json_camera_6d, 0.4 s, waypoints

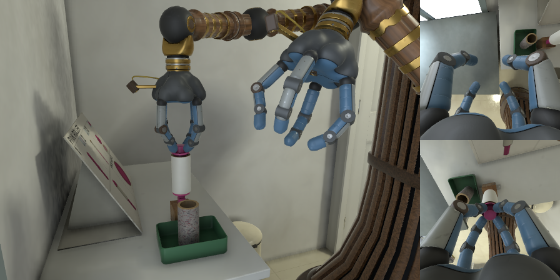R -77 10 705, 0 97 23, 60 -18 78, 27, tips 0 -22 179, 23 0 179, 0 24 179, -24 0 179. L 134 -17 478, -42 91 -3, -81 -36 47, 78, tips 0 49 179, 48 0 179, 0 -49 178, -49 0 179. Camera 394, 0 -97 -23
{"right": {"position": [-0.077, 0.010, 0.705], "rotation": [-0.799, -0.142, 0.584, 0.601, -0.184, 0.778], "gripper": 0.027, "thumb": [0.000, -0.022, 0.179], "index": [0.023, 0.000, 0.179], "middle": [0.000, 0.024, 0.179], "ring": [-0.024, 0.000, 0.179]}, "left": {"position": [0.134, -0.017, 0.478], "rotation": [-0.411, -0.221, -0.884, -0.809, -0.360, 0.466], "gripper": 0.078, "thumb": [0.000, 0.049, 0.179], "index": [0.048, 0.000, 0.179], "middle": [0.000, -0.049, 0.178], "ring": [-0.049, 0.000, 0.179]}}

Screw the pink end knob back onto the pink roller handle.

{"right": {"position": [-0.077, 0.010, 0.704], "rotation": [-0.735, -0.160, 0.659, 0.678, -0.170, 0.715], "gripper": 0.008, "thumb": [0.000, -0.010, 0.172], "index": [0.004, 0.000, 0.168], "middle": [0.000, 0.004, 0.168], "ring": [-0.007, 0.000, 0.169]}, "left": {"position": [0.134, -0.017, 0.478], "rotation": [-0.411, -0.221, -0.884, -0.808, -0.360, 0.466], "gripper": 0.078, "thumb": [0.000, 0.049, 0.179], "index": [0.049, 0.000, 0.179], "middle": [0.000, -0.049, 0.178], "ring": [-0.049, 0.000, 0.179]}}
